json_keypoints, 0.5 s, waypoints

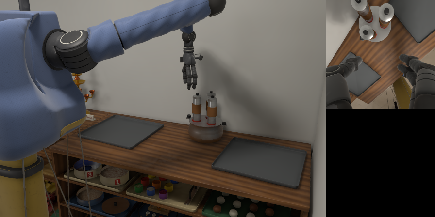R 797 -388 375, 1 -1 -100, -77 -64 -1, 100, tips 0 -62 177, 15 60 178, -15 60 178. Base. Camera -838 -1065 823, 84 43 -32, 46 -89 -1
{"arm": {"points": [795.2, -387.7, 495.1, 842.8, -350.2, 375.5, 750.6, -426.4, 374.8], "thumb": [0.0, -62.2, 176.8], "index": [15.2, 59.8, 177.9], "middle": [-15.2, 60.1, 177.9]}, "base": [0.0, 0.0, 0.000]}

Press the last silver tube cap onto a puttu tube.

{"arm": {"points": [744.4, -375.6, 502.1, 791.5, -337.2, 382.4, 698.9, -413.7, 381.8], "thumb": [0.0, -62.5, 176.6], "index": [15.2, 60.2, 177.9], "middle": [-15.2, 60.2, 177.9]}, "base": [0.0, -0.1, 0.000]}
